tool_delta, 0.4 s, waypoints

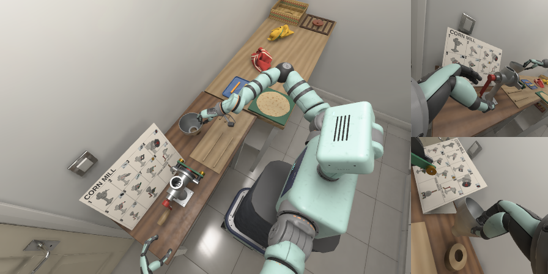R -17 762 536, -30 95 7, -95 -30 -2, 0, tips 12 31 104, 17 42 105, 3 43 106. L -156 772 9, 58 35 74, 79 -2 -61, 55, tips 13 -5 105, 17 -72 105, 3 -73 105. Base. Camera 982, 0 86 51, 100 0 0

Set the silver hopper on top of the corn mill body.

R631539428513496499500t502516494i500490496m500494497 L500500500t500500500i500500500m500500500
